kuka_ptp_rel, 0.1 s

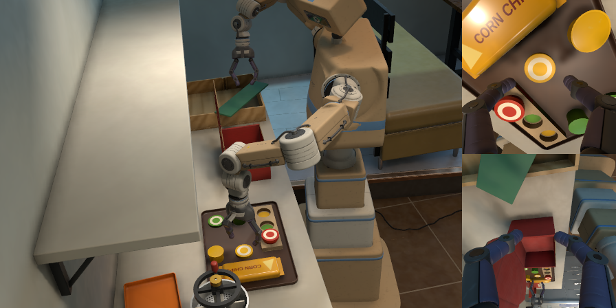R joints 131 54 -125 113 -62 31 -28, 361 -282 1040, 0 35 -94, -100 1 0, 42, tips 0 -30 146, 0 29 146. L joints 105 66 -122 96 -71 4 -86, 350 478 886, 0 0 -100, 91 -42 0, 66, tips 0 42 146, 0 -40 146. Torso joints 523. Base. Camera 206 1691 2049, 10 -82 -57, -99 -6 -9

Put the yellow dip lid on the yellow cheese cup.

R: GRIP(42.9)
L: PTP_REL {A1 -1.41, A2 -0.32, A3 -0.18, A4 -0.84, A5 1.41, A6 -0.33, A7 -0.41}
L: GRIP(65.9)
